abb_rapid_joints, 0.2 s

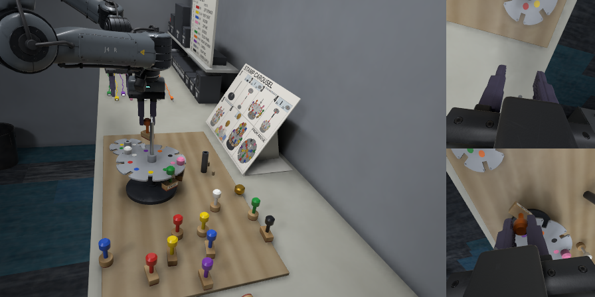R joints -6 8 -37 98 -69 -87 16, 235 -29 170, 0 0 -100, 100 2 0, 21. L joints -36 31 -20 121 -37 -72 -9, 144 204 169, 0 0 -100, -98 -20 0, 42. Torso joints 696. Base. Camera 246 -852 537, 23 85 -48, 97 -20 11
T_ROB_R: MoveAbsJ [-5.5,8.2,-37.2,98.3,-69.0,-86.7,15.8], vmax, fine, tool0;
T_ROB_R: g_MoveTo 20.6;
T_ROB_L: MoveAbsJ [-36.3,30.6,-19.9,120.5,-36.6,-71.9,-8.8], vmax, fine, tool0;
T_ROB_L: g_MoveTo 42.4;
Set_torso [696.0];
Set_base [0.0,0.0,0.0];

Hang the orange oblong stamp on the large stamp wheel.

T_ROB_R: MoveAbsJ [-2.0,4.9,-32.4,93.3,-70.7,-86.8,-5.6], vmax, fine, tool0;
T_ROB_R: g_MoveTo 0.0;
T_ROB_L: MoveAbsJ [-36.2,30.7,-20.2,120.4,-36.4,-71.8,-8.9], vmax, fine, tool0;
Set_torso [696.9];
Set_base [-0.1,0.0,0.0];
